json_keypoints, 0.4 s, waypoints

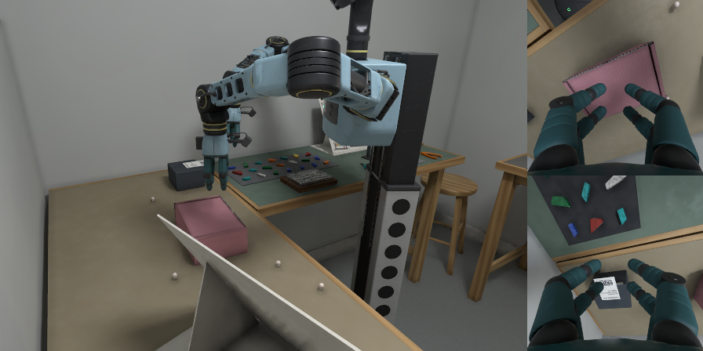R 447 -192 168, 12 -6 -99, -25 97 -9, 34, tips 18 -26 130, 19 25 131, -19 25 131, -19 -25 131. L 452 217 171, 0 0 -100, 0 100 0, 24, tips 19 20 131, 19 -20 131, -19 -20 131, -19 20 131. Base. Camera 362 1050 521, -4 -93 -37, -100 3 1
{"right": {"points": [432.8, -184.9, 286.6, 454.1, -218.1, 170.1, 440.8, -165.9, 165.4], "thumb": [18.4, -25.7, 130.3], "index": [18.6, 24.6, 130.6], "middle": [-18.6, 24.6, 130.5], "ring": [-18.6, -24.9, 130.6]}, "left": {"points": [452.2, 216.4, 290.8, 452.3, 238.6, 170.8, 452.3, 194.8, 170.7], "thumb": [18.6, 20.3, 130.5], "index": [18.6, -19.6, 130.7], "middle": [-18.6, -20.0, 130.6], "ring": [-18.6, 19.9, 131.1]}, "base": [0.0, 0.0, 0.000]}

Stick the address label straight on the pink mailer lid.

{"right": {"points": [412.0, -182.9, 271.7, 472.5, -204.5, 168.3, 446.5, -176.3, 155.2], "thumb": [18.4, -18.6, 129.6], "index": [18.6, 15.0, 128.7], "middle": [-18.6, 15.1, 128.7], "ring": [-18.6, -15.5, 128.8]}, "left": {"points": [451.8, 216.5, 291.1, 452.3, 237.8, 171.0, 452.1, 194.0, 171.2], "thumb": [18.6, 20.5, 130.4], "index": [18.6, -19.0, 130.8], "middle": [-18.6, -19.5, 130.6], "ring": [-18.6, 19.2, 131.1]}}
